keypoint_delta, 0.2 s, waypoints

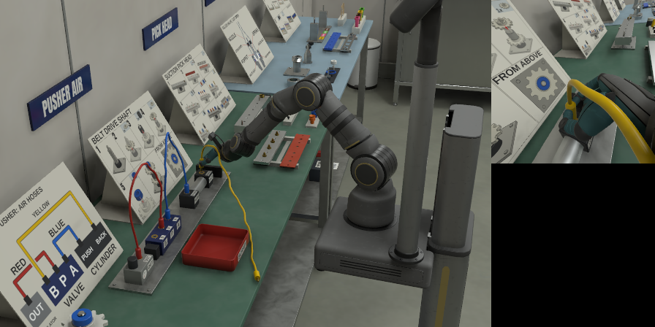R -163 975 1981, -79 61 4, 15 12 98, 3, tips 16 27 91, 15 48 91, 5 38 53. Camera 1058, -1 44 90, 100 2 0

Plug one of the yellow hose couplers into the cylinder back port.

R501502502501502504499501495t502523486i505480483m500500501
